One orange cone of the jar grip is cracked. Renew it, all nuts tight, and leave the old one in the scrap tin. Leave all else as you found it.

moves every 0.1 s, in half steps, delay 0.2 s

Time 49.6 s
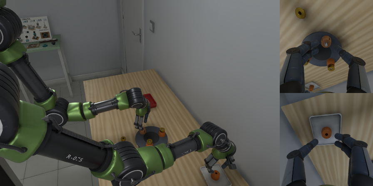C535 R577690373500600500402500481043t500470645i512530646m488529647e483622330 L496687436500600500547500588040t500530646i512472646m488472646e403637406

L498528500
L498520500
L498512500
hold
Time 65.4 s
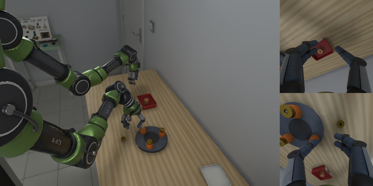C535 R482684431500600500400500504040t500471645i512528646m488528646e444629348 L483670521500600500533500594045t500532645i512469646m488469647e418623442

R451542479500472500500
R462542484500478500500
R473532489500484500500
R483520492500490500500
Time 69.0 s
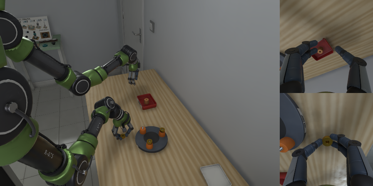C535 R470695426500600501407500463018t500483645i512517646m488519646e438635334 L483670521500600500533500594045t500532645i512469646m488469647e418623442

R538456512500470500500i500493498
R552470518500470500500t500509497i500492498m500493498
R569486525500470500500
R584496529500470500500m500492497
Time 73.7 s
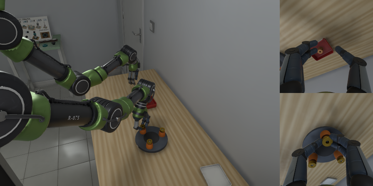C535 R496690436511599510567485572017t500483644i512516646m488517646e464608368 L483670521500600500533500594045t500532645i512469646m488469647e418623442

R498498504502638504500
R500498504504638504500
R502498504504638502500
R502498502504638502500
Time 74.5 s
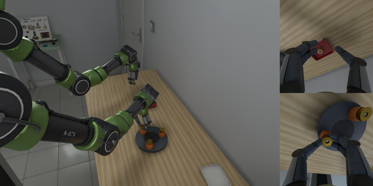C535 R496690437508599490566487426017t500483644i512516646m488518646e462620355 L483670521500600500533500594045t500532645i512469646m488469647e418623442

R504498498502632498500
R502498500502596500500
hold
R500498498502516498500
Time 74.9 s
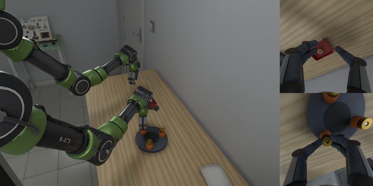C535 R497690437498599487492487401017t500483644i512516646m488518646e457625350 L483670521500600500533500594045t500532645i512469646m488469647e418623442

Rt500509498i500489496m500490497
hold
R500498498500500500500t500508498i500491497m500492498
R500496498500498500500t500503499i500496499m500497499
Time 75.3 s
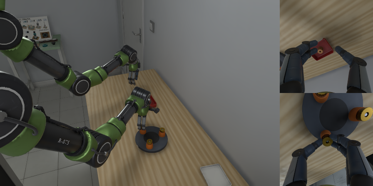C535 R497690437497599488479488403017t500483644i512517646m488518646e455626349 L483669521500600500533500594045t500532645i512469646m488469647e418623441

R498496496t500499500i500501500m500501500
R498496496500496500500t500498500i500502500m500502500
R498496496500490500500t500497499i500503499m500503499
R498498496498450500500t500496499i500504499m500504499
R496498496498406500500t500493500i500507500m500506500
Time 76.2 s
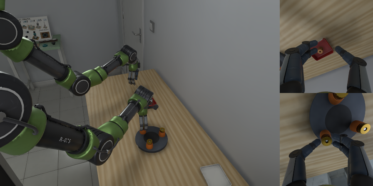C535 R496690437504599487525487404032t500476645i512524646m488524646e458624351 L483669521500600500533500594045t500532645i512469646m488469647e418623442

R498496496500354502500
R497496494500354500500
R497496494500354500500
R497498492500354498500
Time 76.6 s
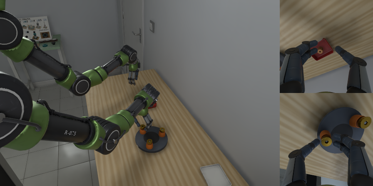C535 R496690436512599495590487459034t500474645i512525646m488525646e463618357 L483670521500600500533500594045t500532645i512469646m488469647e418623442

R497496494500354498500
R499496492500354498500
R499496494500354498500
R501498494500354498500
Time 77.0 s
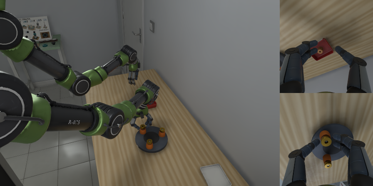C535 R496690436512599507589486544034t500474645i512525646m488525646e465611365 L483670521500600500533500594045t500532645i512469646m488469647e418623441

R502498496498354498500
R502498496498354498500
R502496496496354498500
R502496498496352496500
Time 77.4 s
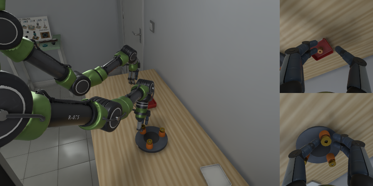C535 R496690436503599515522485596034t500474645i512525646m488525646e463608369 L483670521500600500533500594045t500532645i512469646m488469647e418623441

R502498498498352496500
R502498498500354496500
R500498500500354498500
R500498500502354498500
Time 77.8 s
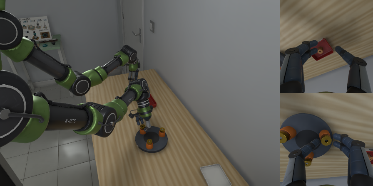C535 R497689436491599510439487578034t500474645i512525646m488525646e458613366 L483670521500600500533500594045t500532645i512469646m488469647e418623441

R500498500502354498500
R500500500502354498500
R498498500502354498500
R498498500502360500500
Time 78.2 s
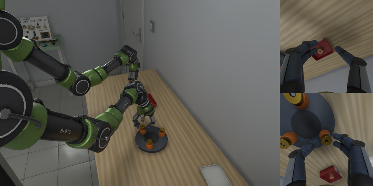C535 R497689436487599500401487502034t500474645i512525646m488525646e454621357 L483670521500600500533500594045t500532645i512469646m488469647e418623441

R500498500504398500500
R502498500504446500500
hold
R498498498
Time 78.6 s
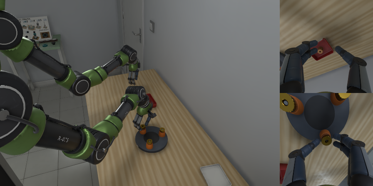C535 R497689437491599490431487429034t500474645i512525646m488525646e454626351 L483669521500600500533500594045t500532645i512469646m488469647e418623442

hold
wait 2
R498498496500502500500t500504500i500495500m500496500
R498500496500504500500
R498500496500506500500t500504500
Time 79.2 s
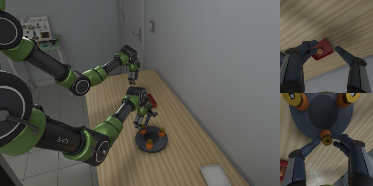C535 R497689437492599491436488424034t500474645i512525646m488525646e454626350 L483670521500600500533500594045t500532645i512469646m488469647e418623442

R500500496500506500500t500504500i500495500m500496500
R500498496500506500500t500504500i500496500m500496500
R500498496500512500500m500496500
R500498496500552500500t500507498i500495499m500496499
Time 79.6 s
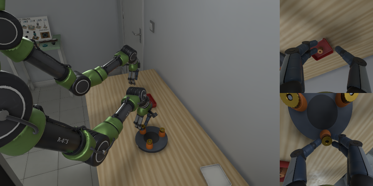C535 R497690437492599491434488426024t500479645i512519646m488520646e454626350 L483670521500600500533500594045t500532645i512469646m488469647e418623442

R499498494500598500500t500520491i500485494m500486495
R499498494500632500500t500531483i500477489m500477490
R499498494500644500500
R497496494500646498500i500478490
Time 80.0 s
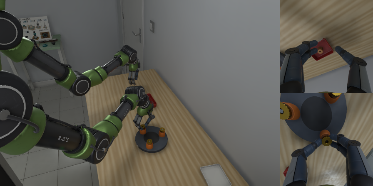C535 R497690436488599494412487455017t500482644i512516646m488516645e453625351 L483670521500600500533500594045t500532645i512469646m488469647e418623442

R495496492498646498500t500527486
R495496494498646500500i500479491
R495496494498646500500t500526487m500481492
R495496494500646502500
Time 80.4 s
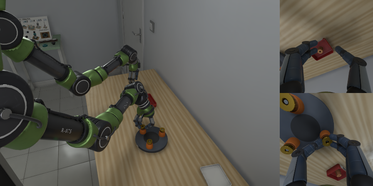C535 R497690436488599506409487539016t500483644i512515645m488516645e455620359 L483670521500600500533500594045t500532645i512469646m488469647e418623441

R493496495500646502500
R494496497500646502500i500480491
R494496497500646502500
R494496499500646502500
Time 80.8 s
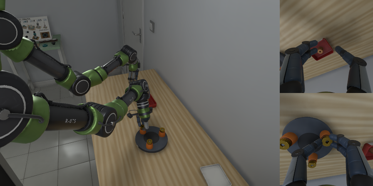C535 R496690436497599514472486595016t500483644i512515645m488516645e459612367 L483669521500600500533500594045t500532645i512469646m488469647e418623441

R494496499500648502500
R494496501500648504500
R496496500500648504500
R496496502500646504500
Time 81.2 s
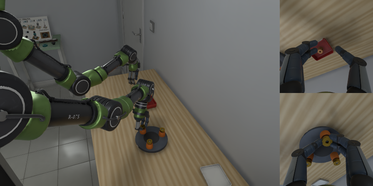C535 R496690436509599511556486582016t500483644i512515645m488516645e464607369 L483670521500600500533500594045t500532645i512469646m488469647e418623441

R498496502502646504500
R498496502502646504500
R500496502504646504500
R500496502502646502500
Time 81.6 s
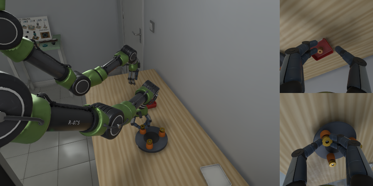C535 R496690436514599500599486509016t500483644i512515645m488516645e465612364 L483670521500600500533500594045t500532645i512469646m488469647e418623442

R500496500502646502500
R502496500502646500500
R502496498502646500500
R502496498502646498500
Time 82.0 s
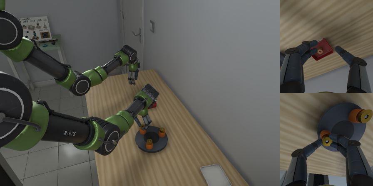C535 R496690437508599490570487429016t500483644i512515646m488516645e462620356 L483670521500600500533500594045t500532645i512469646m488469647e418623442

R502496498502638498500t500525488
R500496498504598498500
hold
hold
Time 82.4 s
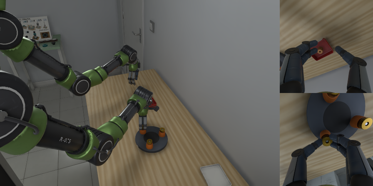C535 R496690437498599487492487401016t500483644i512515646m488516645e457625350 L483670521500600500533500594045t500532645i512469646m488469647e418623442

hold
hold
Rt500519492i500484494m500486494
R498496496500496500500t500507498i500494499m500495499
R498496496500494500500t500499500i500501500m500501500
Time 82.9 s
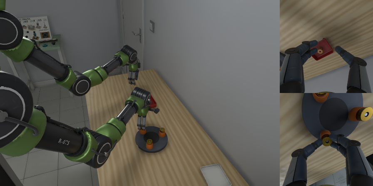C535 R496690437497599488480488403016t500483644i512515646m488516645e455626349 L483670521500600500533500594045t500532645i512469646m488469647e418623441

R498496496500486500500t500498500i500502500m500502500
R498498496500448500500t500497499i500503499m500503499
R496498496500402500500t500497500i500503500m500504500
R496498496500368500500t500494501i500507500m500507501
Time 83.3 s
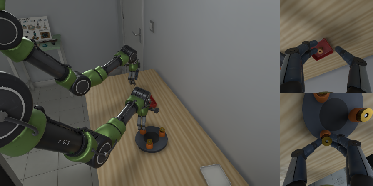C535 R496690437498599488483488402020t500480644i512518646m488518646e455626349 L483670521500600500533500594045t500532645i512469646m488469647e418623441

R496498496500356500500t500493501
R498498496500354502500t500496501
R498498496500354502500
R498498496500354502500
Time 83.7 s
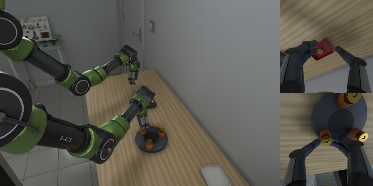C535 R496690436507599489548487413032t500475645i512523646m488523646e459623352 L483670521500600500533500594045t500532645i512469646m488469647e418623442

R497496494500354502500
R497496494500354500500
R497496492500354500500
R499498492500354498500
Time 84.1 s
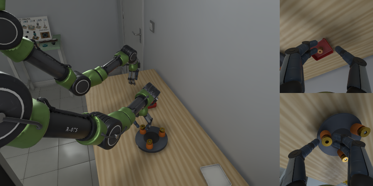C535 R496690436513599498598487482035t500473645i512525646m488525646e464616360 L483670521500600500533500594045t500532645i512469646m488469647e418623442

R499496492500354498500
R499496494500354500500
R501496494498354500500
R501496494498354500500
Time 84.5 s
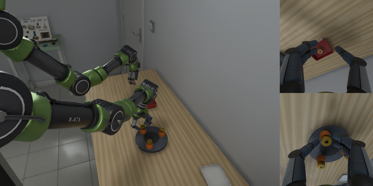C535 R496690436511599510575486564035t500473645i512525646m488525646e465609367 L483670521500600500533500594045t500532645i512469646m488469647e418623441

R502498496498354498500
R502498496498354498500
R502498498498354496500
R502498498500354496500
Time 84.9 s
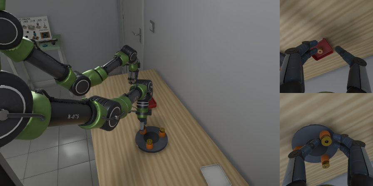C535 R496690436499599514498486599035t500473645i512525646m488525646e462608369 L483670521500600500533500594045t500532645i512469646m488469647e418623441

R500498500500354498500
R500498500500352498500
R500498500502352498500
R500498500502354498500
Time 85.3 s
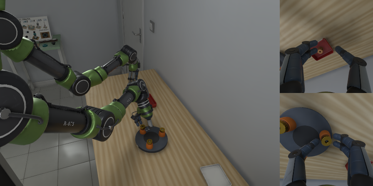C535 R497690436489599508422487562035t500473645i512525646m488525646e457616363 L483670521500600500533500594045t500532645i512469646m488469647e418623441

R500498500504354498500
R500498500504354500500
R498498500504362500500
R500498500504404500500
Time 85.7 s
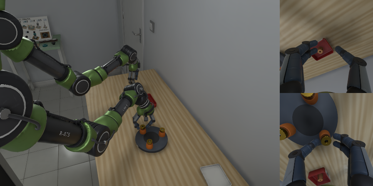C535 R496690437487599496403487478035t500473645i512525646m488525646e454623355 L483670521500600500533500594045t500532645i512469646m488469647e418623442

hold
R500498498502484500500
hold
hold
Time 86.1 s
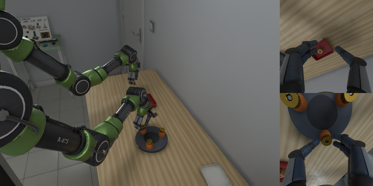C535 R497690437492599491435487425035t500473645i512525646m488525646e454626350 L483670521500600500533500594045t500532645i512469646m488469647e418623442

hold
R498500496500504500500t500504500i500497500m500496500
Rt500505500i500496500
R498500498500506500500m500495500
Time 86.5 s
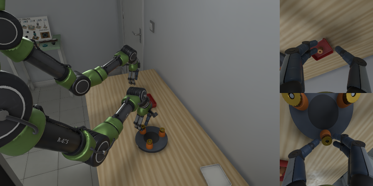C535 R497690437492599491437488424035t500473645i512525646m488525646e454626350 L483670521500600500533500594045t500532645i512469646m488469647e418623442

R500500498500506500500t500505500i500496500m500495500
R500498498500506500500t500505500i500496500m500495500
R500498496500514500500i500496500
R500498496500552500500t500506498i500496499m500495499
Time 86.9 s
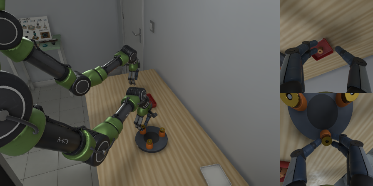C535 R497690437492599491434488426024t500479645i512521646m488519646e454626350 L483670521500600500533500594045t500532645i512469646m488469647e418623442

R499498494500598500500t500521490i500485494m500484493
R499498494500630500500t500533481i500477489m500475488
R499498492500644498500t500529484i500480491m500479490
R497498492498646498500t500528485i500481492m500480491
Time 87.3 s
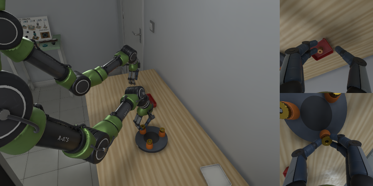C535 R497690437488599495412487454017t500482645i512516645m488515645e453625351 L483670521500600500533500594045t500532645i512469646m488469647e418623442

R495496492498648498500i500480492m500479491
R495496492498646500500t500529484i500479491
R495496492498646500500m500478490
R493496495500646502500
